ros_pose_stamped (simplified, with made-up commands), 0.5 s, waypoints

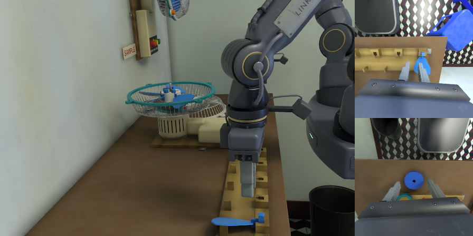R 319 -274 38, 0 0 -100, -10 99 0, 73. L 332 431 82, 0 -1 -100, 10 100 -1, 22. Base. Camera 311 1009 407, 23 -92 -31, -97 -21 -8
right_pose: {position: {x: 0.3186, y: -0.2736, z: 0.0376}, orientation: {x: -0.051, y: 0.999, z: 0.000, w: 0.002}}
right_gripper: {position: 0.0730}
left_pose: {position: {x: 0.3324, y: 0.4311, z: 0.0818}, orientation: {x: -0.048, y: -0.999, z: 0.004, w: 0.000}}
left_gripper: {position: 0.0217}
base: {forward: 0.0000, left: 0.0000, turn_left: 0.000}

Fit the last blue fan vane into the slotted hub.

left_pose: {position: {x: 0.3170, y: 0.4586, z: 0.0658}, orientation: {x: 0.000, y: -1.000, z: 0.001, w: -0.002}}
base: {forward: 0.0000, left: 0.0002, turn_left: 0.000}
